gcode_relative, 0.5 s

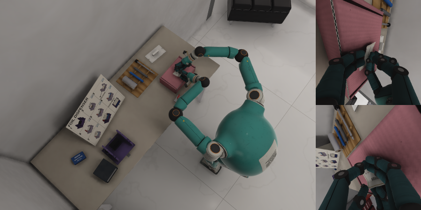R 664 -117 96, 36 58 -73, -39 -62 -68, 0, tips 0 -6 145, 12 2 144, -12 2 145. L 606 -99 109, 81 0 -59, 59 1 81, 15, tips 0 17 146, 12 -16 147, -12 -15 146. Base. Camera 128 660 1981, 23 -24 -94, -76 -65 -2

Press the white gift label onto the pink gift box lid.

T1 M100 (thumb) 0.0 -1.0 -0.2
T2 G91 G1 X-6.1 Y1.4 Z0.1 A0.0 B0.0 C0.0 S15.9
